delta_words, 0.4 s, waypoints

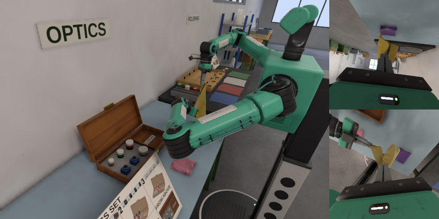R 262 436 1167, -3 99 -16, -13 15 98, 2. L 216 598 1062, 51 55 65, -79 0 62, 2. Base. Camera 829, 3 48 88, 100 -6 0

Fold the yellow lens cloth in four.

R right 6 down 4 tipnear 1 cw 16 close 2 L left 5 up 11 near 20 tipnear 3 ccw 1 tipleft 2 close 2 B500500500
